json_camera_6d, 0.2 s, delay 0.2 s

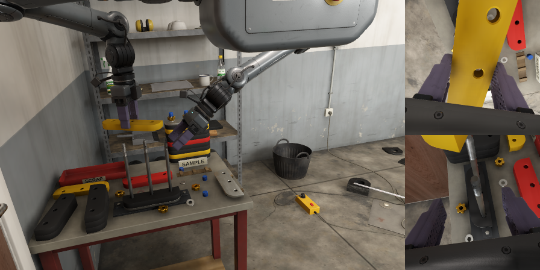R -92 19 933, -70 71 7, -25 -33 91, 76. L -233 -43 899, 5 93 36, 23 -36 91, 53. Base. Camera 573, -5 -93 -36
{"right": {"position": [-0.092, 0.019, 0.933], "rotation": [-0.670, -0.621, -0.407, -0.246, -0.331, 0.911], "gripper": 0.076}, "left": {"position": [-0.233, -0.043, 0.899], "rotation": [-0.973, -0.037, 0.229, 0.226, -0.360, 0.905], "gripper": 0.053}, "base": [0.000, 0.000, 0.000]}

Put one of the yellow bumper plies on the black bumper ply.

{"right": {"position": [-0.092, 0.019, 0.934], "rotation": [-0.669, -0.622, -0.407, -0.246, -0.331, 0.911], "gripper": 0.076}, "left": {"position": [-0.190, -0.010, 0.896], "rotation": [-0.971, 0.129, -0.200, -0.233, -0.335, 0.913], "gripper": 0.043}, "base": [0.000, 0.000, 0.000]}
